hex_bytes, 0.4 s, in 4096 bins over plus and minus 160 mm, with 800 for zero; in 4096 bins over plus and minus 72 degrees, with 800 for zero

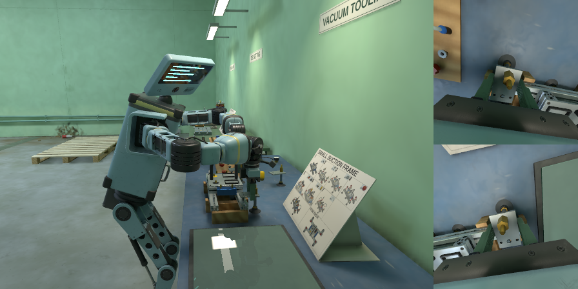R 137 432 1066, 0 100 0, 9 0 -100, 47. L 106 431 1416, 0 100 -2, 9 -2 -100, 47. Base. Camera 529, 0 20 98, 100 1 0

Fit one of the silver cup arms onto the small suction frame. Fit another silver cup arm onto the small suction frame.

80280087D800800800A8F7FE7F3885800800800A8E800800800
